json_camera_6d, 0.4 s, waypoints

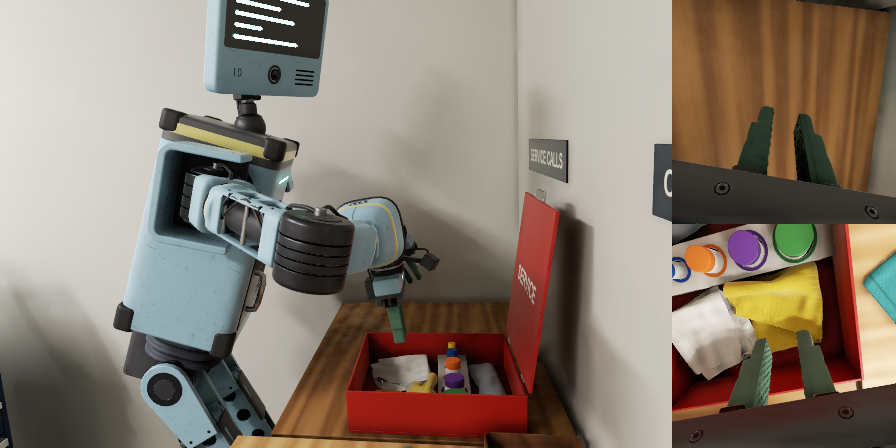R 121 206 990, 21 97 14, -18 18 -97, 24. L 228 156 1538, 55 81 20, 78 -41 -48, 20. Base. Camera 1285, -6 -99 -16
{"right": {"position": [0.121, 0.206, 0.990], "rotation": [0.962, -0.173, -0.213, -0.183, 0.177, -0.967], "gripper": 0.024}, "left": {"position": [0.228, 0.156, 1.538], "rotation": [0.311, -0.414, 0.855, 0.778, -0.406, -0.479], "gripper": 0.020}, "base": [0.000, 0.000, 0.000]}

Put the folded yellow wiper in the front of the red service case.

{"right": {"position": [0.109, 0.254, 1.048], "rotation": [0.974, -0.181, -0.136, -0.105, 0.168, -0.980], "gripper": 0.024}, "left": {"position": [0.228, 0.156, 1.538], "rotation": [0.311, -0.415, 0.855, 0.778, -0.406, -0.479], "gripper": 0.020}, "base": [0.000, 0.000, 0.000]}
